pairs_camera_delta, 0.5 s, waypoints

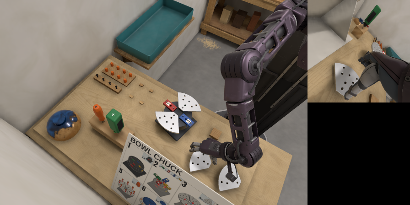R 192 207 775, -3 50 86, -84 -48 25, 81, tips 12 -11 103, 20 89 104, 6 90 105, -9 34 56, -18 33 49. Base. Camera 854, 2 -51 -86

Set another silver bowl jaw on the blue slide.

position x=+2 y=+24 z=+39 rotation rx=-0.1 ry=+0.9 rz=+1.4 index index_x=+0 index_y=+0 index_z=+0 middle middle_x=+0 middle_y=-1 middle_z=+0 ring ring_x=+0 ring_y=+0 ring_z=+0 little little_x=+1 little_y=+0 little_z=-1 | base forward=+0 left=+0 turn_left=+0.0
